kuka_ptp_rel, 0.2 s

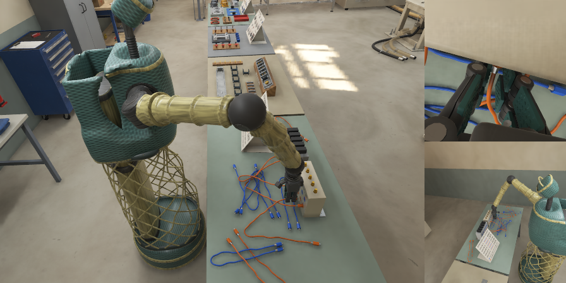R joints 117 38 16 99 -72 -31 43, 721 -411 62, 6 -1 -100, -9 -100 1, 15. Torso joints 831. Base. Camera 307 -1196 1141, 4 76 -65, 99 -10 -5

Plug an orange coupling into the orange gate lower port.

PTP_REL {A1 -0.29, A2 -0.05, A3 0.39, A4 -0.65, A5 0.56, A6 -0.34, A7 -0.63}
GRIP(0.0)
